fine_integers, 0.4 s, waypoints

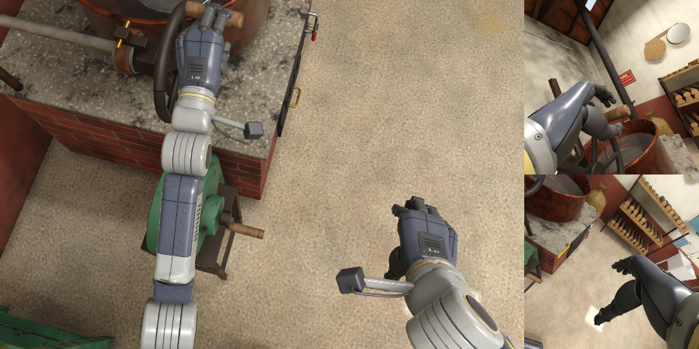R 544 -29 1241, 0 0 -100, 100 0 0, 96, tips 15 -12 123, 21 106 124, 4 106 125, -13 107 122, -28 104 102. L 837 323 1242, 85 1 -52, -51 -18 -84, 42, tips 15 -19 124, 24 -75 125, 6 -75 125, -10 -40 66, -21 -39 60. Camera 403 149 1906, 29 6 -96, 25 -97 1
54380,-2921,124081,-22221,-22206,33,9600,1492,-1201,12307,2112,10563,12425,394,10631,12533,-1256,10666,12163,-2815,10434,10224,83665,32308,124183,-17670,14615,-9818,4160,1520,-1867,12398,2363,-7530,12504,627,-7524,12521,-980,-4030,6620,-2113,-3938,5992

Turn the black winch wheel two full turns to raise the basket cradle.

54303,-2946,124150,-22217,-22210,14,9600,1492,-1200,12307,2112,10562,12425,393,10631,12533,-1256,10666,12164,-2815,10434,10224,88005,33179,122383,-18190,14706,-8730,3178,1520,-2367,12398,2363,-7132,12504,627,-7026,12521,-999,-3999,6564,-2072,-3872,5966
